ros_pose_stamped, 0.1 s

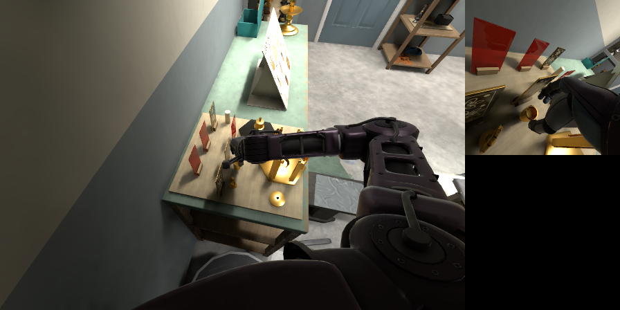R 445 -148 86, 0 0 -100, 100 -1 0, 41, tips 13 12 104, 20 66 105, 5 66 105, -8 34 55, -18 33 50. Base. Head -18 56. Camera 118 -24 623, 53 -17 -83, -31 -95 0
pose: {position: {x: 0.4453, y: -0.1480, z: 0.0863}, orientation: {x: -0.709, y: -0.705, z: -0.002, w: 0.000}}
gripper: {position: 0.0412}
thumb: {thumb_x: 0.0126, thumb_y: 0.0123, thumb_z: 0.1045}
index: {index_x: 0.0201, index_y: 0.0658, index_z: 0.1054}
middle: {middle_x: 0.0053, middle_y: 0.0664, middle_z: 0.1053}
ring: {ring_x: -0.0082, ring_y: 0.0337, ring_z: 0.0552}
little: {little_x: -0.0181, little_y: 0.0329, little_z: 0.0497}
base: {forward: 0.0000, left: 0.0000, turn_left: 0.000}
head: {pan: -0.313, tilt: 0.979}

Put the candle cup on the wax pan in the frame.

pose: {position: {x: 0.4460, y: -0.1480, z: 0.0716}, orientation: {x: -0.706, y: -0.708, z: 0.002, w: -0.001}}
gripper: {position: 0.0410}
thumb: {thumb_x: 0.0126, thumb_y: 0.0122, thumb_z: 0.1045}
index: {index_x: 0.0201, index_y: 0.0664, index_z: 0.1054}
middle: {middle_x: 0.0053, middle_y: 0.0660, middle_z: 0.1053}
ring: {ring_x: -0.0083, ring_y: 0.0337, ring_z: 0.0551}
little: {little_x: -0.0180, little_y: 0.0329, little_z: 0.0496}
head: {pan: -0.311, tilt: 0.979}
